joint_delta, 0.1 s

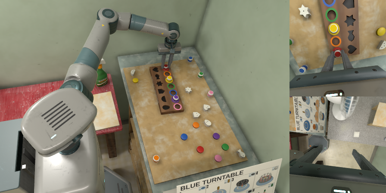R joints 14 134 11 97 138 -106 13, 344 -494 1340, 0 0 -100, 0 -100 0, 128. L joints 110 68 -120 85 -81 79 -79, 584 569 915, 0 0 -100, -100 7 0, 29. Torso joints 667. Base. Camera 167 -302 1888, 19 56 -81, 97 -24 6

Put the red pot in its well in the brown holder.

R501500500500500499500500 L511503505504500514502495 B500500500
